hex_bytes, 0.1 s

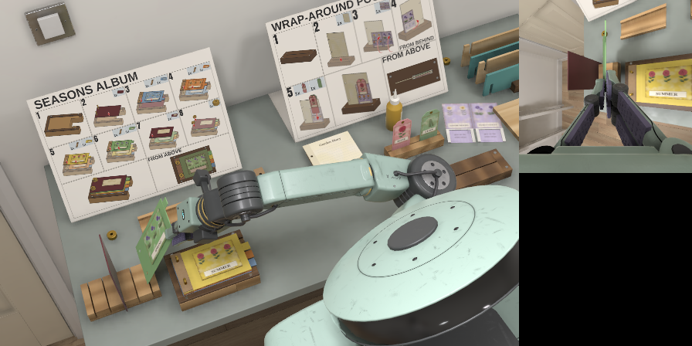R -267 1138 834, -61 75 26, 79 54 29, 1. Base. Camera 1337, -7 76 65, 100 9 0

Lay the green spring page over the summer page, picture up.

80D8BA7AA8BF802864FFA800800800
